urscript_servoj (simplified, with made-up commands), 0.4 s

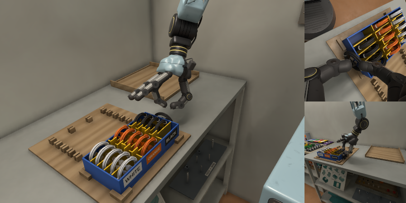R joints 24 34 10 120 29 51 -104, 544 -10 960, -19 53 -83, 46 79 40, 13, tips 0 -19 158, 30 124 157, 0 17 160, -30 125 157. Torso joints 551. Base. Camera 136 476 1339, 62 -62 -49, -73 -68 -5
servoj([0.4238, 0.5956, 0.1664, 2.0889, 0.5084, 0.8917, -1.8128])
rq_move(234)
set_thumb([0.000, -0.019, 0.158])
set_index([0.030, 0.124, 0.157])
set_middle([0.000, 0.017, 0.160])
set_ring([-0.030, 0.125, 0.157])
set_torso([0.551])
set_base([0.000, 0.000, 0.0000])

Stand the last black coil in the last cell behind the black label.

servoj([0.3751, 0.5137, 0.2038, 2.1421, 0.4107, 0.7475, -1.9353])
set_index([0.030, 0.125, 0.157])
set_base([0.000, 0.000, 0.0001])
